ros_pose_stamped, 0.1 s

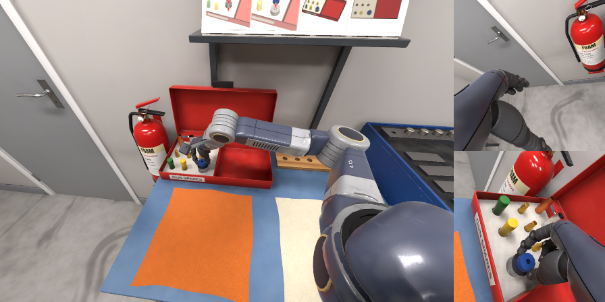R 536 -126 916, 0 0 -100, 97 25 0, 2, tips -1 35 124, 30 60 125, 7 45 69, -10 41 62, -22 40 56. L 495 321 1177, 0 0 -100, -100 0 0, 96, tips 15 12 123, 21 -106 124, 4 -106 125, -13 -107 122, -28 -104 102. Base. Head -24 42. Camera 110 -33 1357, 68 -30 -67, -41 -91 0
right_pose: {position: {x: 0.5365, y: -0.1258, z: 0.9160}, orientation: {x: 0.612, y: 0.791, z: -0.001, w: 0.000}}
right_gripper: {position: 0.0021}
right_thumb: {thumb_x: -0.0005, thumb_y: 0.0355, thumb_z: 0.1241}
right_index: {index_x: 0.0304, index_y: 0.0600, index_z: 0.1252}
right_middle: {middle_x: 0.0066, middle_y: 0.0452, middle_z: 0.0692}
right_ring: {ring_x: -0.0095, ring_y: 0.0413, ring_z: 0.0621}
right_little: {little_x: -0.0216, little_y: 0.0404, little_z: 0.0557}
left_pose: {position: {x: 0.4946, y: 0.3206, z: 1.1772}, orientation: {x: 0.707, y: -0.707, z: -0.001, w: 0.002}}
left_gripper: {position: 0.0960}
left_thumb: {thumb_x: 0.0150, thumb_y: 0.0120, thumb_z: 0.1231}
left_index: {index_x: 0.0211, index_y: -0.1057, index_z: 0.1242}
left_middle: {middle_x: 0.0040, middle_y: -0.1062, middle_z: 0.1253}
left_ring: {ring_x: -0.0125, ring_y: -0.1069, ring_z: 0.1215}
left_little: {little_x: -0.0281, little_y: -0.1044, little_z: 0.1022}
base: {forward: 0.0000, left: 0.0000, turn_left: 0.000}
head: {pan: -0.418, tilt: 0.734}

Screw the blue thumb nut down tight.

right_pose: {position: {x: 0.5365, y: -0.1261, z: 0.9164}, orientation: {x: 0.612, y: 0.791, z: -0.001, w: 0.001}}
right_gripper: {position: 0.0000}
right_thumb: {thumb_x: 0.0091, thumb_y: 0.0393, thumb_z: 0.1237}
right_index: {index_x: 0.0244, index_y: 0.0536, index_z: 0.1228}
right_middle: {middle_x: 0.0066, middle_y: 0.0452, middle_z: 0.0683}
right_ring: {ring_x: -0.0096, ring_y: 0.0413, ring_z: 0.0622}
right_little: {little_x: -0.0212, little_y: 0.0405, little_z: 0.0553}
left_pose: {position: {x: 0.4944, y: 0.3205, z: 1.1774}, orientation: {x: 0.707, y: -0.707, z: -0.001, w: 0.001}}
base: {forward: 0.0002, left: 0.0000, turn_left: 0.000}
